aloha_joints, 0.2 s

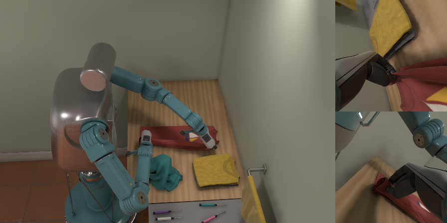R joints 47 47 -83 127 42 -19 6, 308 14 810, 3 50 -87, 23 84 49, 3, tips 16 42 121, 21 59 124, 4 60 124. L joints 82 -14 -85 38 46 -57 -13, 648 -60 814, 34 48 -81, -48 83 29, 0, tips 16 -41 123, 21 -56 125, 4 -54 124. Torso joints 247. Base. Camera 239 -1180 2220, 11 70 -71, 99 -14 2
[1.435, -0.247, -1.488, 0.658, 0.798, -0.992, -0.225, 0.00, 0.016, -0.041, 0.123, 0.021, -0.056, 0.125, 0.004, -0.054, 0.124, 0.827, 0.822, -1.442, 2.223, 0.740, -0.336, 0.098, 0.03, 0.016, 0.042, 0.121, 0.021, 0.059, 0.124, 0.004, 0.060, 0.124, 0.247, 0.000, 0.000, 0.000]

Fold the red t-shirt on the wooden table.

[1.414, -0.275, -1.491, 0.598, 0.790, -0.955, -0.239, 0.00, 0.017, -0.054, 0.117, 0.021, -0.046, 0.121, 0.005, -0.051, 0.123, 0.820, 0.821, -1.460, 2.197, 0.739, -0.308, 0.080, 0.00, 0.017, 0.050, 0.118, 0.020, 0.050, 0.121, 0.005, 0.057, 0.123, 0.247, 0.000, 0.000, 0.000]
